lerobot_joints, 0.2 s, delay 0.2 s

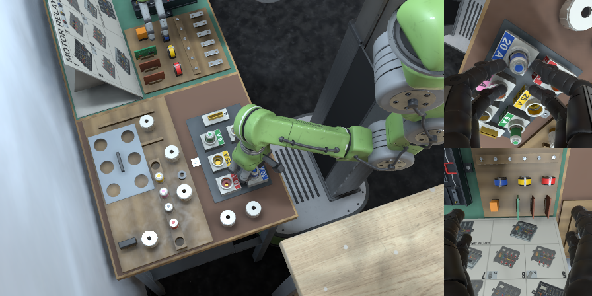R joints 22 -33 88 61 113 156 2, 415 -330 208, 0 0 -100, 0 100 0, 126, tips 18 -74 147, 18 74 147, -18 74 147, -18 -74 147. L joints -23 -32 27 113 128 138 1, 296 106 62, 0 0 -100, 87 50 0, 30, tips 19 23 147, 18 -22 147, -18 -23 147, -18 23 147. Torso joints 780. Base. Camera 513 488 1261, -13 -35 -93, -94 33 1
{"right_j1.pos": 21.5, "right_j2.pos": -32.7, "right_j3.pos": 88.0, "right_j4.pos": 60.7, "right_j5.pos": 113.1, "right_j6.pos": 155.7, "right_j7.pos": 1.7, "right_grip.pos": 100, "right_thumb_x.pos": 18.4, "right_thumb_y.pos": -73.8, "right_thumb_z.pos": 146.7, "right_index_x.pos": 18.4, "right_index_y.pos": 73.7, "right_index_z.pos": 146.7, "right_middle_x.pos": -18.4, "right_middle_y.pos": 73.7, "right_middle_z.pos": 146.7, "right_ring_x.pos": -18.4, "right_ring_y.pos": -73.7, "right_ring_z.pos": 146.7, "left_j1.pos": -23.1, "left_j2.pos": -32.2, "left_j3.pos": 27.2, "left_j4.pos": 112.9, "left_j5.pos": 127.5, "left_j6.pos": 137.9, "left_j7.pos": 0.7, "left_grip.pos": 24, "left_thumb_x.pos": 18.6, "left_thumb_y.pos": 23.3, "left_thumb_z.pos": 146.5, "left_index_x.pos": 18.4, "left_index_y.pos": -22.5, "left_index_z.pos": 146.6, "left_middle_x.pos": -18.4, "left_middle_y.pos": -22.7, "left_middle_z.pos": 146.6, "left_ring_x.pos": -18.4, "left_ring_y.pos": 22.7, "left_ring_z.pos": 146.5, "t1.pos": 780.3, "forward.pos": 0.0, "left.pos": 0.0, "turn_left.pos": 0.0}

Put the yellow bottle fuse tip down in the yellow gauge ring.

{"right_j1.pos": 21.5, "right_j2.pos": -32.5, "right_j3.pos": 87.9, "right_j4.pos": 60.5, "right_j5.pos": 113.2, "right_j6.pos": 155.7, "right_j7.pos": 1.7, "right_grip.pos": 100, "right_thumb_x.pos": 18.4, "right_thumb_y.pos": -73.8, "right_thumb_z.pos": 146.7, "right_index_x.pos": 18.4, "right_index_y.pos": 73.6, "right_index_z.pos": 146.7, "right_middle_x.pos": -18.4, "right_middle_y.pos": 73.6, "right_middle_z.pos": 146.7, "right_ring_x.pos": -18.4, "right_ring_y.pos": -73.6, "right_ring_z.pos": 146.7, "left_j1.pos": -22.1, "left_j2.pos": -29.6, "left_j3.pos": 38.3, "left_j4.pos": 105.1, "left_j5.pos": 117.9, "left_j6.pos": 150.3, "left_j7.pos": -12.8, "left_grip.pos": 24, "left_thumb_x.pos": 18.6, "left_thumb_y.pos": 23.4, "left_thumb_z.pos": 146.5, "left_index_x.pos": 18.4, "left_index_y.pos": -22.1, "left_index_z.pos": 146.3, "left_middle_x.pos": -18.4, "left_middle_y.pos": -22.6, "left_middle_z.pos": 146.7, "left_ring_x.pos": -18.4, "left_ring_y.pos": 22.9, "left_ring_z.pos": 146.4, "t1.pos": 780.3, "forward.pos": 0.0, "left.pos": 0.0, "turn_left.pos": 0.0}
